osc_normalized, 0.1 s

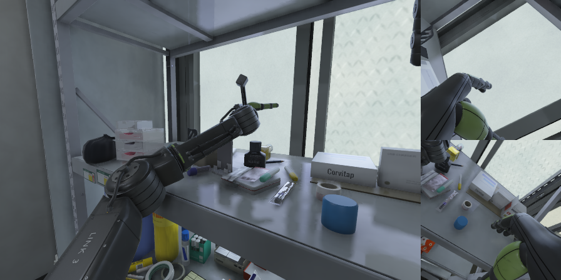R 296 12 1551, 0 0 -100, 100 0 0, 96, tips 15 -12 123, 21 106 124, 4 106 125, -13 107 122, -28 104 102. L 738 333 1522, 95 -28 16, -28 -96 2, 96, tips 16 12 123, 23 -104 125, 6 -106 125, -10 -40 66, -22 -40 59. Camera 96 59 1495, 78 61 -14, 62 -79 0

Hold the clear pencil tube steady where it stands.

[0.000, 0.000, 0.000, 0.000, 0.000, 0.000, -1.00, 0.000, 0.000, 0.000, 0.000, 0.000, 0.000, 0.000, 0.000, 0.000, 0.000, 0.000, 0.000, 0.000, 0.000, 0.000, -0.013, -0.002, -0.008, 0.002, 0.020, 0.014, -0.72, 0.000, -0.033, -0.002, -0.006, 0.041, -0.005, 0.000, 0.035, 0.000, 0.000, 0.000, 0.000, 0.000, 0.000, 0.000]
